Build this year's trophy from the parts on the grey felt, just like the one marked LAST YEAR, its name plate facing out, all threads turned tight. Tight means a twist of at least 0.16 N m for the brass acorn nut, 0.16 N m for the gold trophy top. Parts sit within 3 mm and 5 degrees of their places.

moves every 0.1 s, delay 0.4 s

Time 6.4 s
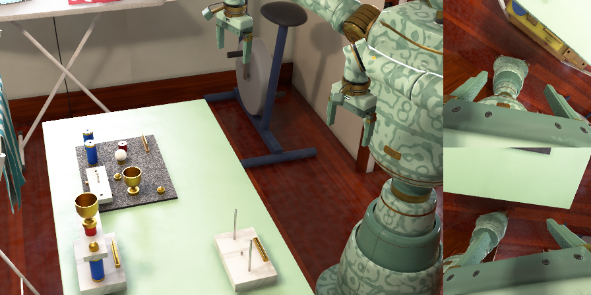C535 R511702659500600500438500579110e550665716 L584715575500600500439500579110e628657517

hold
B500498503
R501500500 B499494511
B499488522
R500500501 B499482533
L500499501 B499475543
B499470553
B499465562
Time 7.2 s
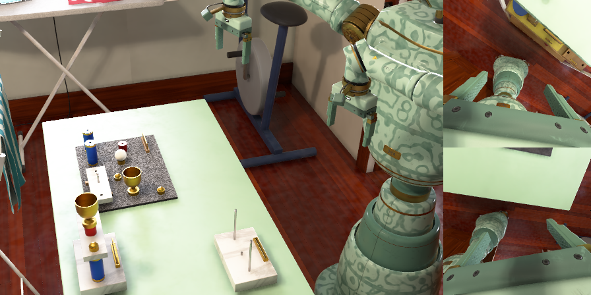C535 R510702657500600500437500578110e548665716 L584715575500600500437500578110e628657518

B499461569
B499457575
B499455579
B499454581
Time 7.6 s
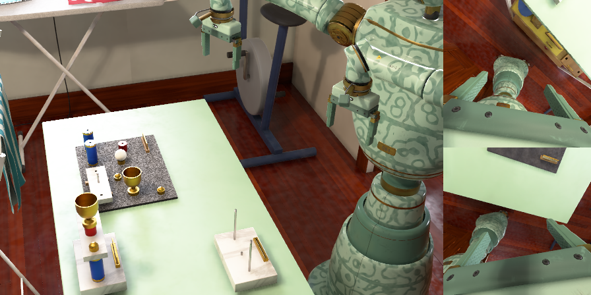C535 R501702646500600500427500568110e533665710 L585715575500600500428500569110e636657523

B499453583
B499454582
B499455581
B499457576
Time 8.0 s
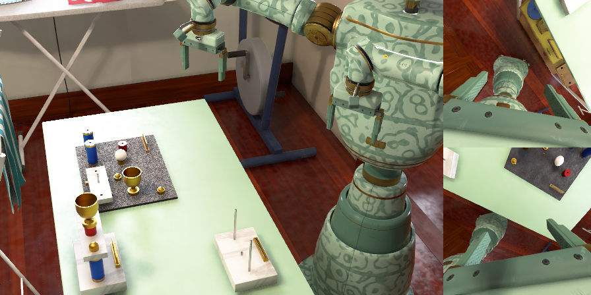C535 R489702626500600500414500551110e507665696 L587715575500600500414500552110e647657535

B499460571
B499464564
B498468557
B498473548
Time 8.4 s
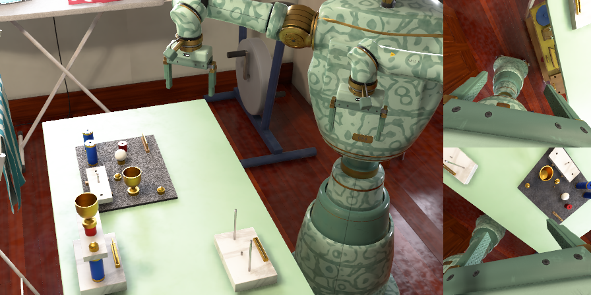C535 R481702602500600500404500529110e482665674 L588715575500600500405500530110e656657550

B499479537
B499485526
B499491515
hold
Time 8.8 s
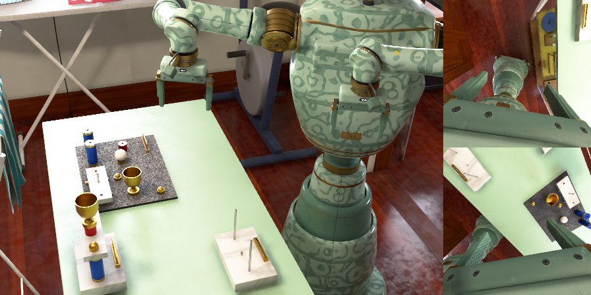C535 R479702582500600500401500512110e466665652 L589715575500600500401500513110e661657564

hold
hold
hold
hold
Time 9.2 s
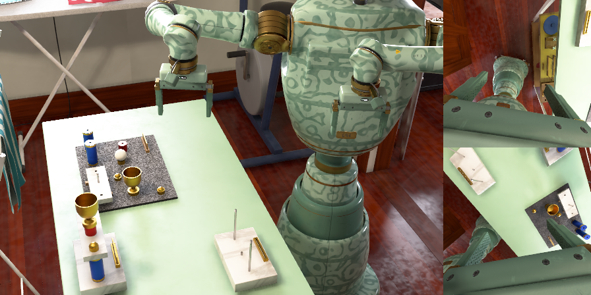C535 R479702575500600500400500505110e461665642 L590715576500600500400500506110e662657570

hold
hold
R495507512500498500494
R489516525500497500484
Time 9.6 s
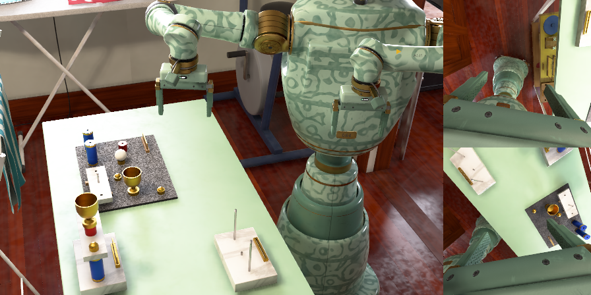C535 R479702575500600500400500505110e461665642 L590715576500600500400500506110e662657570

R482525539500495499500e494553530 Le500500501
R478530546500494499490e499555539
R476533550500494500500e505546549
R475534551501495501490e510535553
R474533551501494501500e515527553
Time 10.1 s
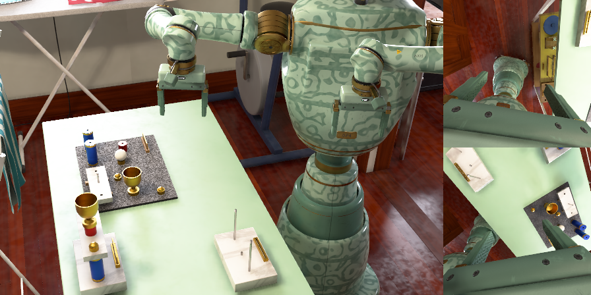C535 R477705580500600500400500503094e459671646 L590715575500600500400500506110e662657570

R475534551501494500490e520523553
R475535551501494500500e524521551
R476535550501494500490e527518549
R476537550500494501500e529516543
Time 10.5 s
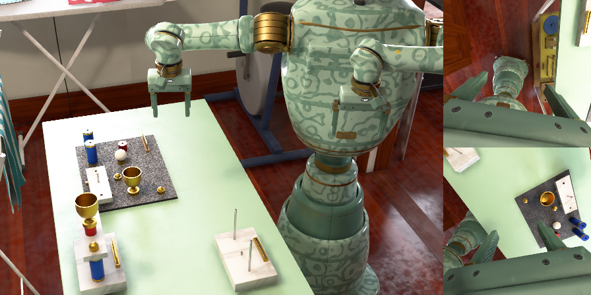C535 R469716597501600499400501496074e461692665 L590715576500600500400500506110e662658570

R476537549500494501491e531517539
R476537548500494501500e531518532
R477539547500494501490e530518525
R478542545500495500500e527514521
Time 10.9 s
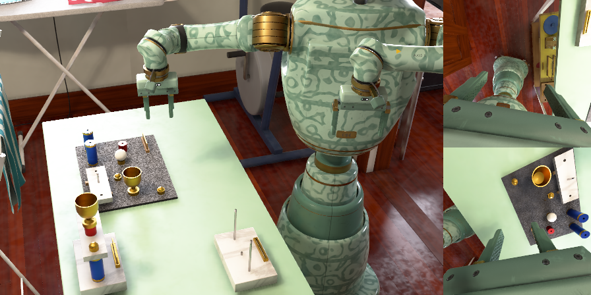C535 R459730618501600499401501488054e470701686 L590715576500600500400500506110e662658570

R480542541500495500495e521507517
R485538530501495501500e514501513
R491529518e507497508
R496516508e503496505
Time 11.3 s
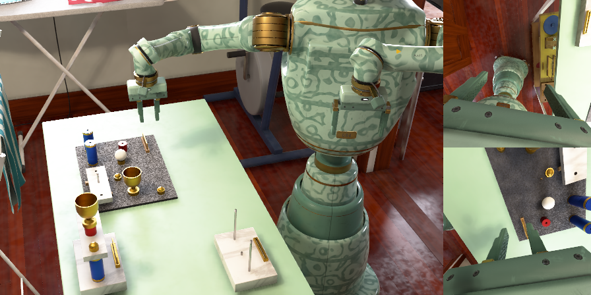C535 R449746638500600499402500479035e483709700 L590715576500600500400500506110e662658570

R499505503500499501500
R500500500
hold
R500502500
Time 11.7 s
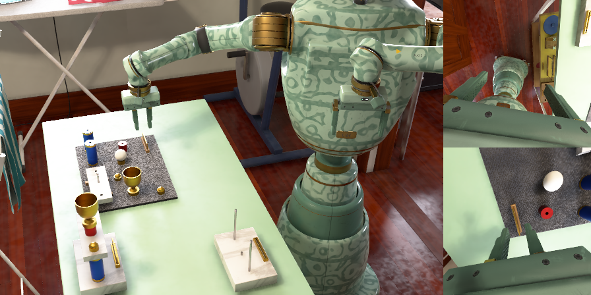C535 R441763653501600500404501472030e489710705 L590715576500600500400500506110e662657570

R502512499500501500500e501500501
R503524498e498495501
R502527499e497495500
R501524500e497495500
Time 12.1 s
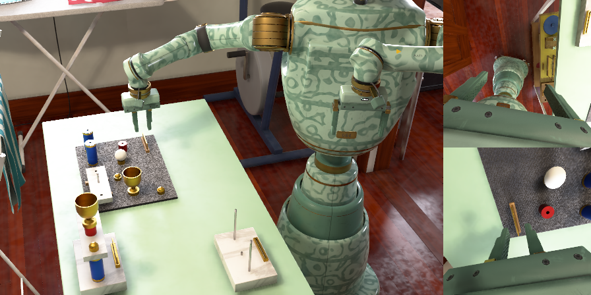C535 R441765654500600500404500471030e489709706 L590715576500600500400500506110e662658570

R501514500
hold
hold
hold
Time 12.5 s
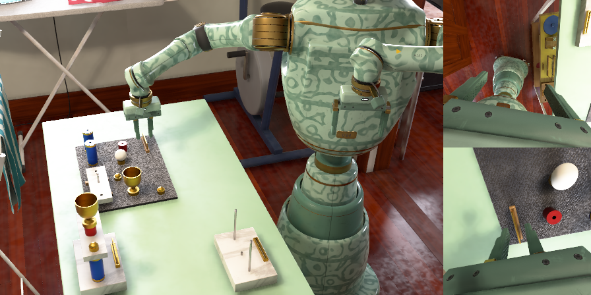C535 R442772653500600500404500472030e489708706 L590715576500600500400500506110e662657570

hold
R500500500
R500500500500500500470
hold
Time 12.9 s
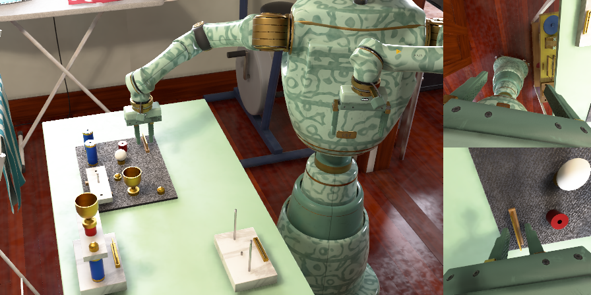C535 R442777653500600500404500472030e488708706 L590715576500600500400500506110e662658570

hold
hold
R500491500e497489503
R500476501e492469507
R506465491e486452506
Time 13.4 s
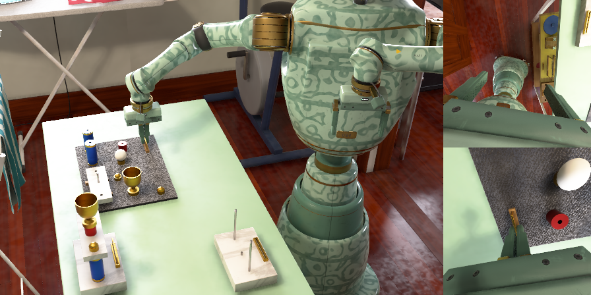C535 R442777653500600500404500472002e488708706 L590715576500600500400500506110e662658570

R519463473e480448496 Le500501500
R530468458
R536476450
R537482447e475487472
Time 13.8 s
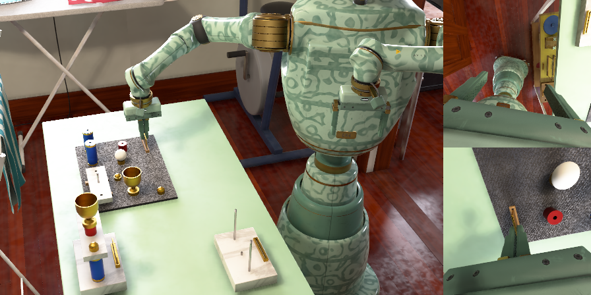C535 R442770653500600500404500472002e487702707 L590715576500600500400500506110e662658570

R538486446e473492465
R538488445e472495458
R538489445e473496451
R538490444e475497445
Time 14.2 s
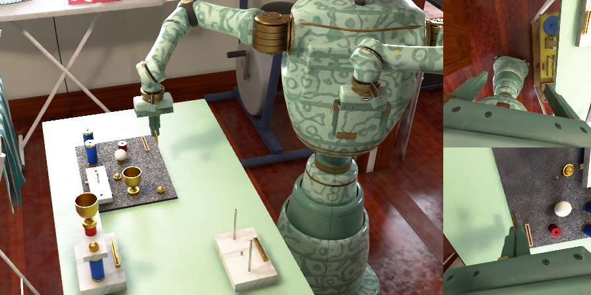C535 R454758636499600500404499471002e478686702 L590715576500600500400500506110e662658570

R538492446
R539493446
R539493446
R539495446
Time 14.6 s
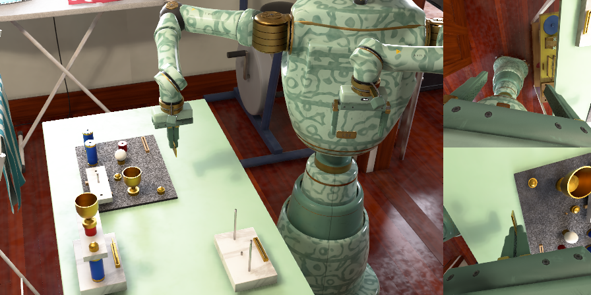C535 R470754613500600500404500472002e466683685 L590715576500600500400500506110e662658570

R539496445e501496429
R539496445e508495430
R538497445e515494431
R538499445
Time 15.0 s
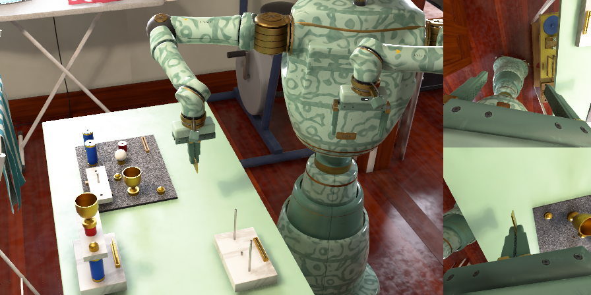C535 R486751591500600500404500471002e459682659 L590715576500600500400500506110e662658570

R538500445
R538502445
R538505445
R537509446
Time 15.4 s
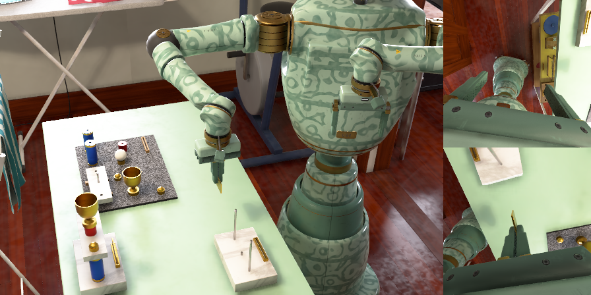C535 R502751568500600501404500471002e462680629 L590715576500600500400500506110e662658570

R536514447
R529519457
R519523471498499501500
R508518485
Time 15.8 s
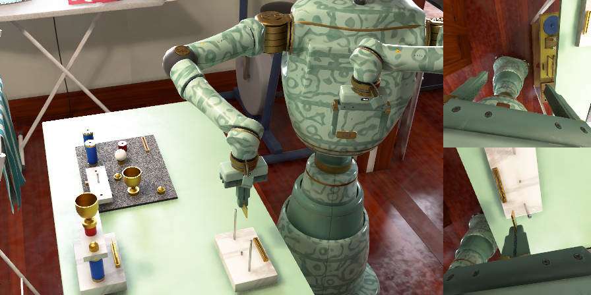C535 R518753545500600501404501471002e475680604 L590715576500600500400500506110e662658570

R501509494
hold
hold
hold
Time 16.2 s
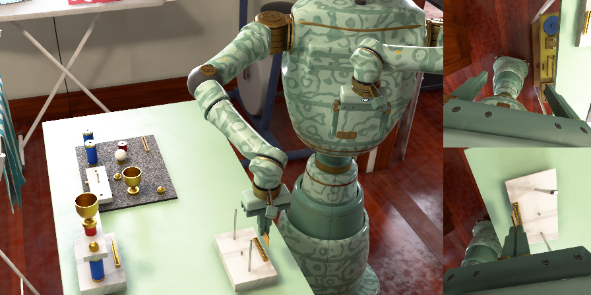C535 R529761530500600501404500471002e492686588 L590715575500600500400500506110e662658570

hold
hold
hold
R499499500
hold
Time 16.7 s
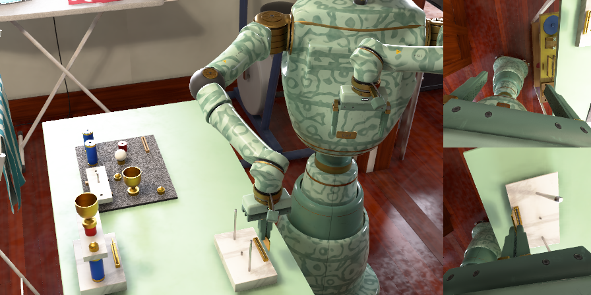C535 R529762529500600500404500471002e493687587 L590715576500600500400500506110e662658570

hold
R500499501
R500500501
R499505502
R497510503500501500500
R496512503
R497512503
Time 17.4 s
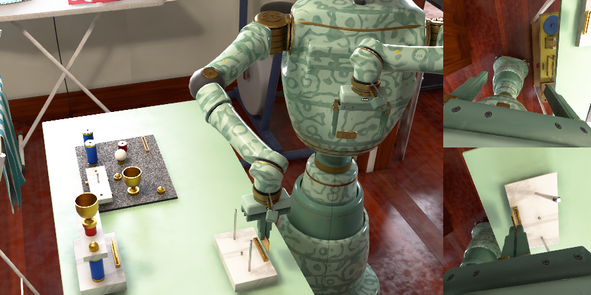C535 R529762529500600500404500471002e493687587 L590715576500600500400500506110e662658570

R499511503
R500509501
R500508500
R500507500
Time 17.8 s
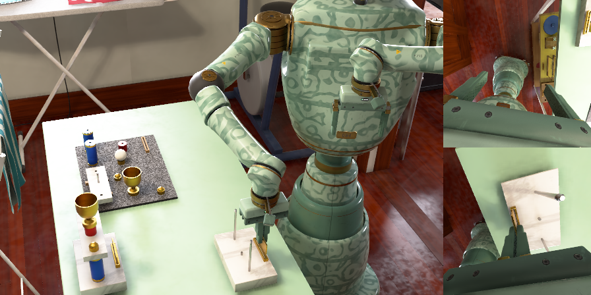C535 R527766529500600500404500472002e493689588 L590715576500600500400500506110e662658570

R500504501
hold
hold
hold
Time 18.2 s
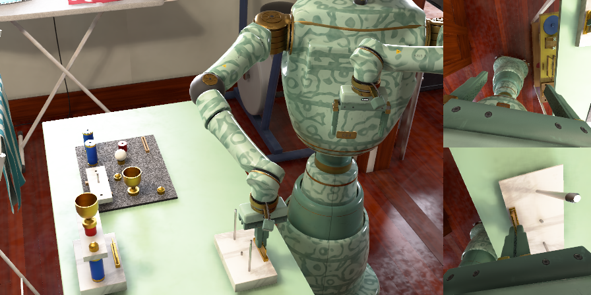C535 R527771530500600500404500471002e493691588 L590715576500600500400500506110e662658570

hold
hold
hold
R501499500
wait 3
R500500501500500500518
hold
hold
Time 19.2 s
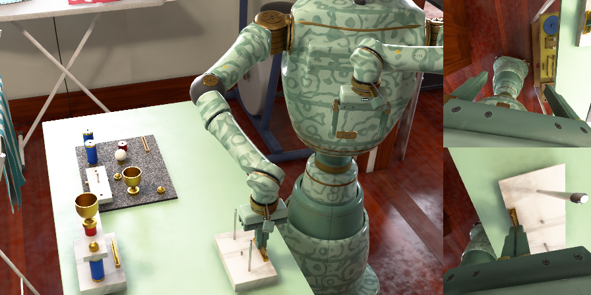C535 R527771530500600500404500472002e493692588 L590715576500600500400500506110e662658570

hold
R500491500
R500475500e495484501
R497458504500500500503e489474504
R491446510e482469511
